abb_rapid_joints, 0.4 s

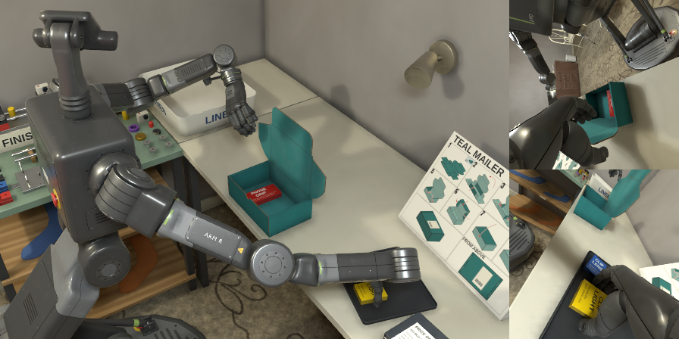R joints 54 37 -22 31 77 -87 -97, 536 -433 769, 0 0 -100, 31 95 0, 65, tips 15 7 124, 21 87 126, 4 87 125, -13 88 122, -27 86 110. L joints 58 34 -36 75 96 -95 -124, 544 178 937, 46 -40 -79, 75 65 12, 58, tips 15 -10 124, 21 -84 125, 4 -84 125, -13 -84 122, -27 -86 110. Torso joints 286. Base. Camera -191 -1135 1894, 39 69 -60, 86 -51 -2
T_ROB_R: MoveAbsJ [54.4,37.2,-21.6,31.1,76.9,-86.7,-97.0], vmax, fine, tool0;
T_ROB_R: g_MoveTo 65.1;
T_ROB_R: Set_thumb [15.0,6.7,124.4];
T_ROB_R: Set_index [20.9,87.2,125.9];
T_ROB_R: Set_middle [4.3,86.6,125.2];
T_ROB_R: Set_ring [-12.9,88.1,121.8];
T_ROB_R: Set_little [-26.5,86.0,110.0];
T_ROB_L: MoveAbsJ [58.2,34.4,-36.1,74.9,96.4,-94.7,-124.2], vmax, fine, tool0;
T_ROB_L: g_MoveTo 58.2;
T_ROB_L: Set_thumb [14.8,-10.4,124.5];
T_ROB_L: Set_index [20.9,-83.5,125.1];
T_ROB_L: Set_middle [4.0,-83.7,125.3];
T_ROB_L: Set_ring [-13.0,-84.4,121.8];
T_ROB_L: Set_little [-27.1,-85.6,109.6];
Set_torso [285.8];
Set_base [0.0,0.0,0.0];

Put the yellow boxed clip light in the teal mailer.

T_ROB_R: MoveAbsJ [54.4,37.2,-21.6,31.2,76.9,-86.7,-97.0], vmax, fine, tool0;
T_ROB_R: g_MoveTo 53.5;
T_ROB_R: Set_thumb [15.1,13.2,124.4];
T_ROB_R: Set_index [20.9,81.0,125.4];
T_ROB_R: Set_middle [4.3,79.4,125.3];
T_ROB_R: Set_ring [-12.9,80.9,121.8];
T_ROB_R: Set_little [-27.5,86.0,109.0];
T_ROB_L: g_MoveTo 58.6;
T_ROB_L: Set_thumb [14.8,-10.2,124.5];
T_ROB_L: Set_index [20.9,-83.3,125.1];
T_ROB_L: Set_middle [3.9,-83.8,125.2];
T_ROB_L: Set_ring [-13.0,-84.3,121.8];
T_ROB_L: Set_little [-27.2,-85.6,109.6];
Set_base [0.1,0.1,0.0];
